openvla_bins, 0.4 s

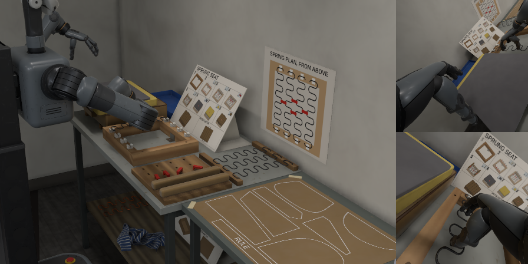R -260 -46 2503, -5 88 46, 87 -19 46, 69, tips 17 4 124, 28 90 124, 6 89 124, -14 43 56. L -546 -367 2690, 16 90 40, -98 18 0, 96, tips 17 13 122, 29 -106 123, 6 -107 125, -18 -107 121. Base. Camera 960, 1 -93 -38

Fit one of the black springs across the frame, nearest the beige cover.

128 132 130 128 128 128 144 128 127 129 128 128 128 128 128 128 128 128 128 128 128 128 128 128 128 255 128 128 128 128 128 128 128 128 128 128 128 128 128 128 128
